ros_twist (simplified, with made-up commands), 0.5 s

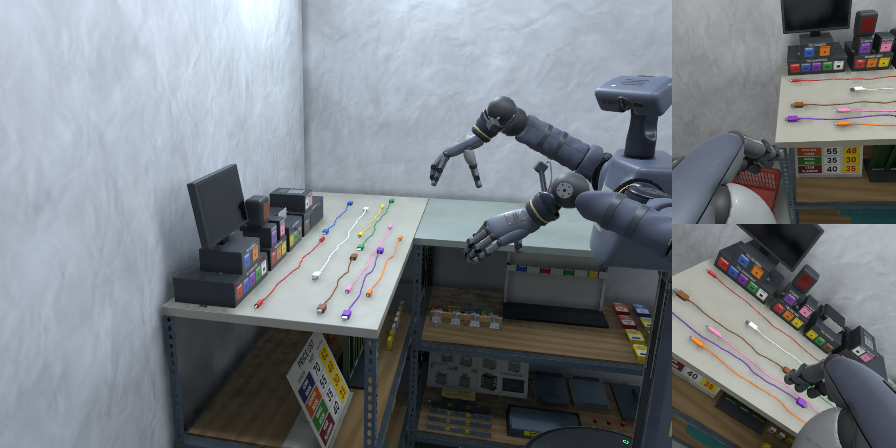R 503 63 283, 0 0 -100, 100 0 0, 96, tips 15 -12 123, 21 106 124, 4 106 125, -13 107 122, -28 104 102. L 397 362 200, 17 -47 -86, -94 -34 0, 96, tips 15 12 123, 21 -106 124, 4 -106 125, -13 -107 122, -28 -104 102. Base. Camera 421 1666 636, 24 -93 -29, -97 -25 0

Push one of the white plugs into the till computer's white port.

right_twist: {linear: {x: 0.000, y: 0.000, z: 0.000}, angular: {x: 0.00, y: 0.00, z: 0.00}}
right_gripper: {position: 0.096}
right_thumb: {thumb_x: 0.000, thumb_y: 0.000, thumb_z: 0.000}
right_index: {index_x: 0.000, index_y: 0.000, index_z: 0.000}
right_middle: {middle_x: 0.000, middle_y: 0.000, middle_z: 0.000}
right_ring: {ring_x: 0.000, ring_y: 0.000, ring_z: 0.000}
right_little: {little_x: 0.000, little_y: 0.000, little_z: 0.000}
left_twist: {linear: {x: 0.001, y: -0.001, z: 0.001}, angular: {x: 0.00, y: 0.00, z: 0.00}}
left_gripper: {position: 0.096}
left_thumb: {thumb_x: 0.000, thumb_y: 0.000, thumb_z: 0.000}
left_index: {index_x: 0.000, index_y: 0.000, index_z: 0.000}
left_middle: {middle_x: 0.000, middle_y: 0.000, middle_z: 0.000}
left_ring: {ring_x: 0.000, ring_y: 0.000, ring_z: 0.000}
left_little: {little_x: 0.000, little_y: 0.000, little_z: 0.000}
cmd_vel: {linear: {x: 0.187, y: 0.000}, angular: {z: -0.003}}
